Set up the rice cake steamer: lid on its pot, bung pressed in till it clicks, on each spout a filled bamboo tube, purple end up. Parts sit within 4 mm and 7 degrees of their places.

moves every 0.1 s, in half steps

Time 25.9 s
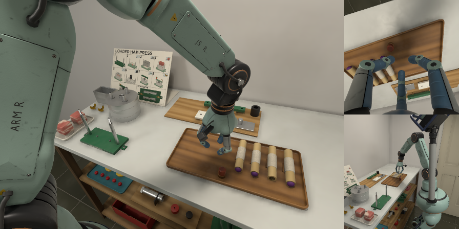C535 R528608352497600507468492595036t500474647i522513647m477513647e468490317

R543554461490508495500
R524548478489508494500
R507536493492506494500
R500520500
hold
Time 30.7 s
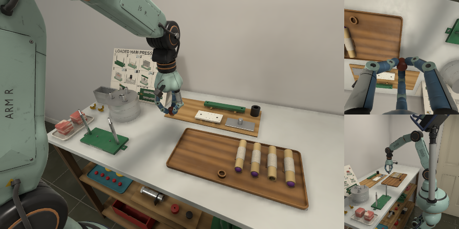C535 R490591388501600499431501573017t500485646i514508647m485509646e451485323

R427486575501482501500
R427492575501482501500
R427498577501482501500
R426502576501482501500t500522487i468483475
R424502577501482501500
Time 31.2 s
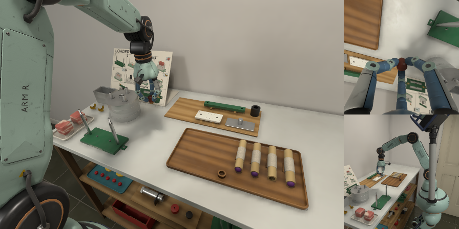C535 R469589409501600500420501560017t500485646i514508647m485509646e447489332

R426502576501482501500
R427502575501482501500
R424504577501482501500
R424504577501482501500
R426506576501480501500
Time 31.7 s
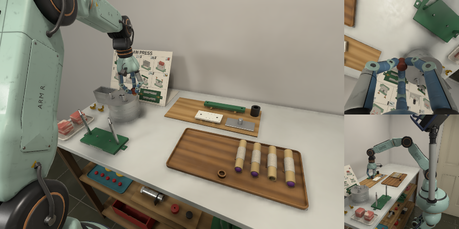C535 R449590430500600499411501545017t500485646i514509647m485509646e441498347

R429506573501480501500
R427506577500482500500
R429506576500482500500
R433508569501484501500
R442508558503486500500
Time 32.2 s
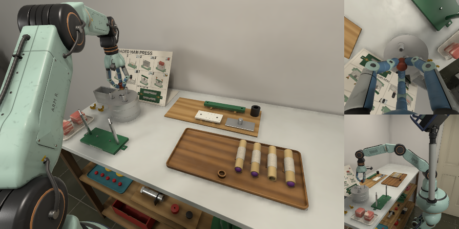C535 R429592450500600499404501529017t500485646i514509647m485509646e432515363

R461514538503486500500
R481522520501488501500
R494516508
hold
hold
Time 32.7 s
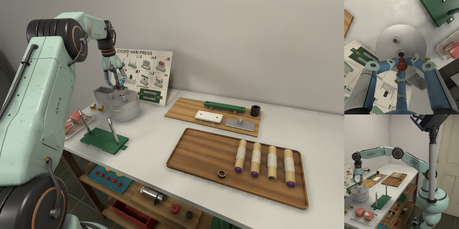C535 R425595454500600500403500523017t500485646i514509647m485509646e429522368

hold
hold
hold
R503516500
R503530500
R503530500
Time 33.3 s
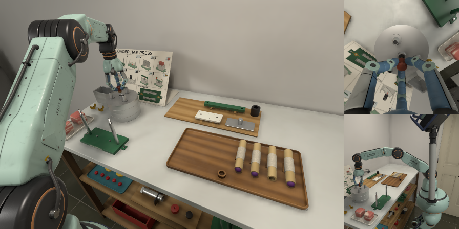C535 R425598454500600500403500523017t500485646i514509647m485509646e429523368

R503524500
R501520499
R500516500
R500514500
R500514500
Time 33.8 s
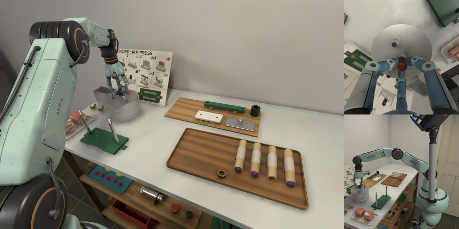C535 R426604454500600500403500523017t500485645i514509647m485509646e430524369

R500516500
R500518500
R500520500
R500522500
R500516500
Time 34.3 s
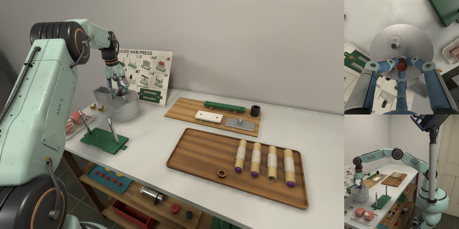C535 R426605454500600500403500523017t500485645i514509646m485509646e430524369

hold
hold
R500508500t500511495i482491490m517491491
R500500500t500500501i499500500m501500500
Rt500498500i502501500m498501500
Rt500496500i503502500m497502500
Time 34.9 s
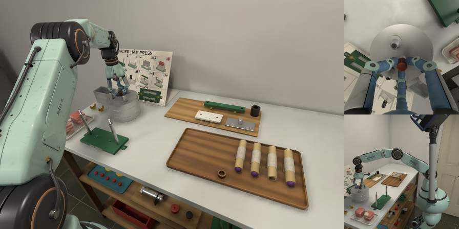C535 R426605454500600500403500523022t500482646i516510647m483510647e430524369

Rt500491499i508505499m493504499
Rt500490500i509505500m493504500
R500498500t500494500i506503500m495503500
R500496500t500494500i505503500m495503500
R501480499501502499500t500493501i506503500m494504500
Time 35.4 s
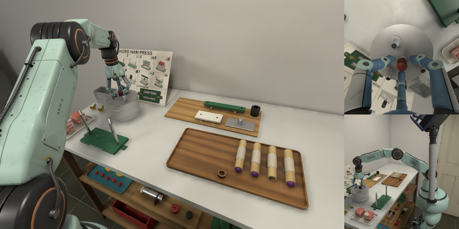C535 R426605454500600500403500523042t500471646i525515647m475514646e430524369

R504462496501504499500
R522450483503504500500
R543450467503506500500
R563466450
R578486440500502500500
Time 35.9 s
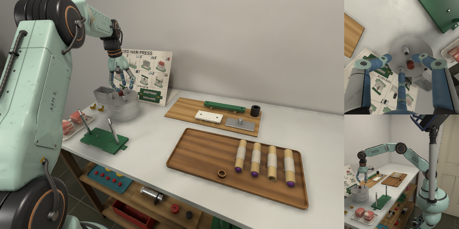C535 R437594446500600502404500527052t500466647i529517647m471517646e434512361

R584496437500502500500
R586496435500504497500
R588498433
R586498435500502500500
R584498437500502500500
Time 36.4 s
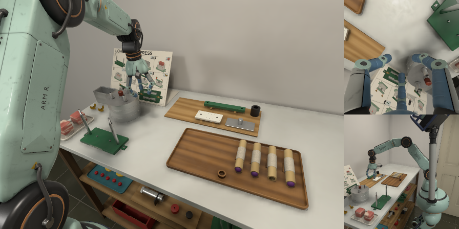C535 R461593428501600503404500529052t500466647i529517647m471517646e444499347

R582498436
R582498436500502497500
R585498436
R586500435500502500500
R587500435500504500500
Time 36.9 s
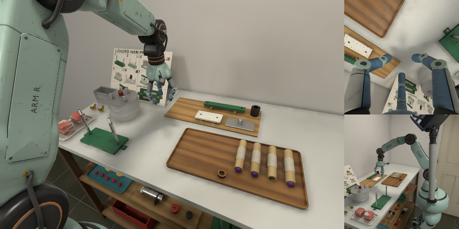C535 R485593410501600504405499531052t500466647i529517647m471517646e451493336

R585502436
R585504436500502497500
R584510437500502497500
R585514436500502497500
R584518437
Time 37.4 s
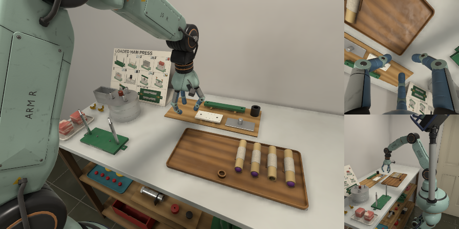C535 R506595394502600505406500533052t500466647i529517647m471517646e459491329

R582520439501502499500
R584526437501504499500
R581530437
R582534439499502499500
R581536440500502497500
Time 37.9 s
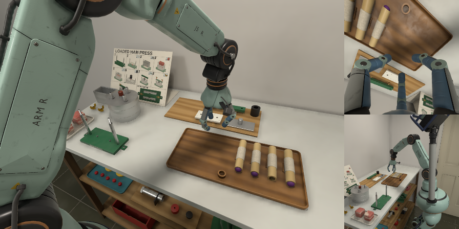C535 R531603375502600506406500535052t500466647i529517647m471517646e470494326

R581536440500502497500
R578536440501504499500
R566544448501504499500
R550550463500506497500
R528546480500506497500
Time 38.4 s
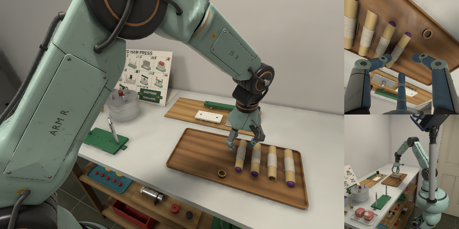C535 R549615362503600507408500539052t500466647i529517647m471517646e483502324

R510536493503504497500
R501520499
hold
hold
hold
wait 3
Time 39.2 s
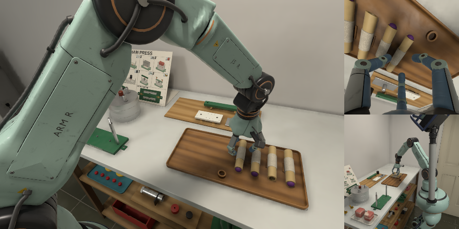C535 R550619361504600508408500540052t500466647i529517647m471517646e485504325

R497520497500502500500
R495540494
R496550496
R499548499
R500540500
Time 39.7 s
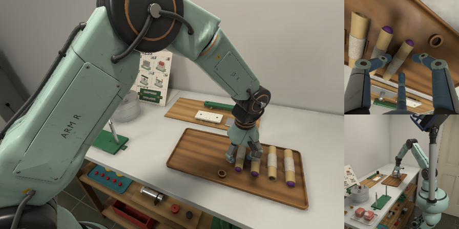C535 R549628360504600508409500541052t500466647i529517647m471517646e488508326

R500530500
R500516500
R500504500
hold
hold
Rt500508500i495497500m505497500
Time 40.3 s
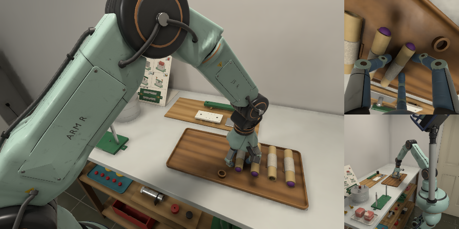C535 R549632360504600508409500541052t500466647i529517647m471517646e490510327

Rt500505502m505497501
Rt500505502i495497500m505497500
Rt500505502i495497500m505497500
hold
Rt500506502m505497500
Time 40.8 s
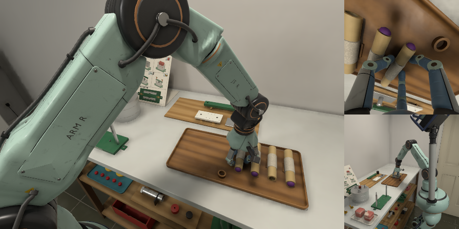C535 R549632360504600508409500541038t500473650i523514647m477514647e490510327

Rt500506501i497497499m506495499
Rt500507501i496496499m506494499
Rt500511498m505492497
Ri496495498m504492497
Ri497495498m501492497
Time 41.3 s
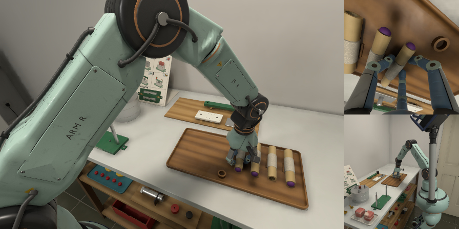C535 R549632360504600508409500541033t500474653i520512647m480513647e490509327

hold
R500498500499500501500
R500482500497504506500
R500462503498508510500
R492436510498512515500
